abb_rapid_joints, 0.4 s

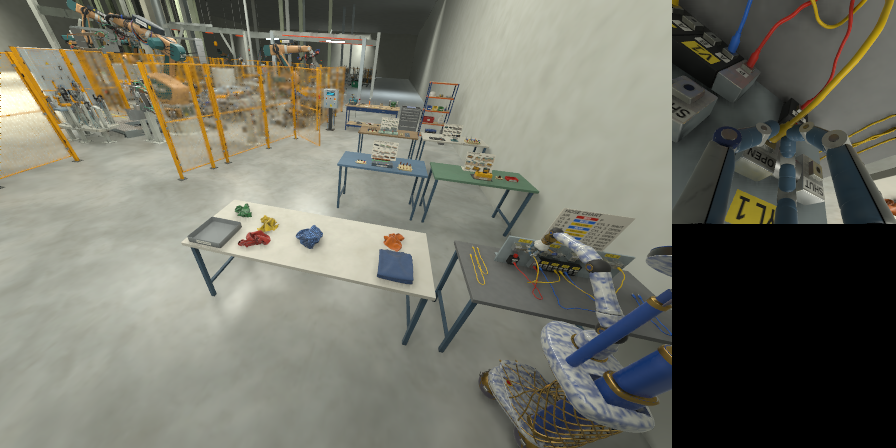R joints -17 41 -11 57 6 69 -92, 679 111 198, 24 1 -97, -17 99 -3, 6, tips 0 -15 146, 7 8 144, -4 8 143. Torso joints 507. Base. Camera -909 1343 1305, 80 16 -58, 23 -97 5
MoveAbsJ [-16.5,40.8,-11.0,57.5,5.8,68.8,-92.4], vmax, fine, tool0;
g_MoveTo 6.4;
Set_thumb [0.0,-14.6,145.6];
Set_index [6.9,7.6,143.5];
Set_middle [-3.8,7.9,142.5];
Set_torso [507.1];
Set_base [0.0,0.0,0.0];

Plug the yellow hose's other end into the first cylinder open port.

MoveAbsJ [-16.1,42.8,-11.0,54.0,5.9,69.6,-92.3], vmax, fine, tool0;
g_MoveTo 9.6;
Set_thumb [0.0,9.1,130.8];
Set_index [-11.9,-8.2,127.9];
Set_middle [12.4,-8.2,127.3];
Set_base [0.1,0.1,0.0];
